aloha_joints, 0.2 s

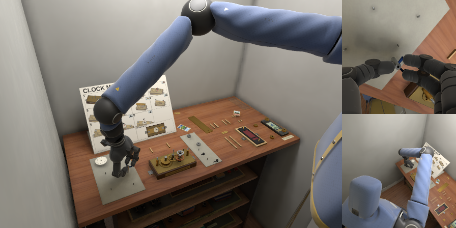R joints 97 -8 -132 75 -66 14 -103, 796 81 915, 2 -27 -96, 9 -96 27, 13, tips 0 -19 159, 15 16 160, -15 17 161. Torso joints 863. Base. Camera 293 613 1630, 42 -74 -53, -86 -52 4
[1.698, -0.132, -2.305, 1.314, -1.144, 0.240, -1.800, 0.09, 0.000, -0.019, 0.159, 0.015, 0.016, 0.160, -0.015, 0.017, 0.161, 0.863, 0.000, 0.000, 0.000]

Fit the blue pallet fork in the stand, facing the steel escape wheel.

[1.707, -0.077, -2.240, 1.367, -1.185, 0.204, -1.691, 0.00, 0.000, -0.014, 0.156, 0.015, 0.013, 0.159, -0.015, 0.013, 0.158, 0.863, 0.000, 0.000, 0.000]
